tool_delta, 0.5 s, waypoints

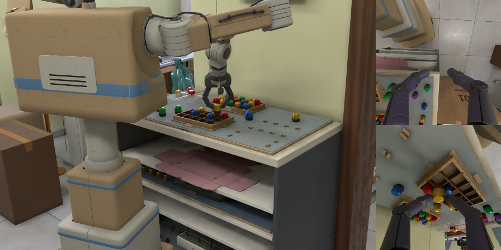R 88 461 1558, -1 91 41, -100 0 -2, 22, tips 0 -19 146, 0 19 146. L -408 364 1727, 0 100 0, -78 0 63, 35, tips 0 26 147, 0 -25 146. Base. Camera 550, -1 32 95, 100 4 0

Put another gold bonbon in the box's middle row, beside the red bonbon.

R500498501500500500485t500505498i500493498 L500500500500500500499t500500500i500500501 B500500500
